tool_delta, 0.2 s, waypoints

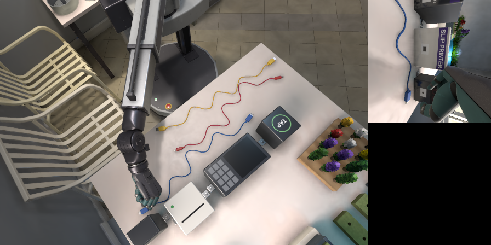R -223 832 4, -41 64 -65, 84 0 -54, 16, tips 15 23 122, 15 72 123, 6 37 87, -9 31 79, -18 32 71. Base. Camera 906, -10 94 33, 99 10 0

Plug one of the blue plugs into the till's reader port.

R511501525500500500501t500500500i499500500m500499500r500500499l501500500
